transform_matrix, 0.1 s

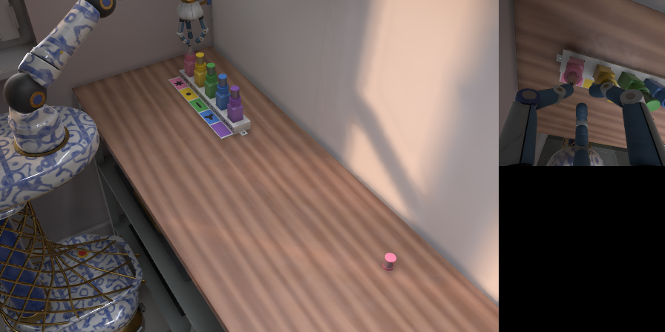R 658 176 184, 0 1 -100, -24 -97 -1, 26, tips 0 -22 144, 18 10 144, -18 10 144. Base. Camera -34 -1325 1110, 39 62 -69, 85 -52 1
matrix: 0.971 -0.239 -0.003 0.658 -0.239 -0.971 0.009 0.176 -0.005 -0.008 -1.000 0.184; gripper: 0.026; thumb: 0.000 -0.022 0.144; index: 0.018 0.010 0.144; middle: -0.018 0.010 0.144
base: 0.000 0.000 0.000

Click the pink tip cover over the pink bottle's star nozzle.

matrix: 0.997 -0.076 -0.004 0.660 -0.076 -0.997 0.009 0.155 -0.005 -0.008 -1.000 0.202; gripper: 0.040; thumb: 0.000 -0.028 0.146; index: 0.024 0.014 0.147; middle: -0.024 0.014 0.147
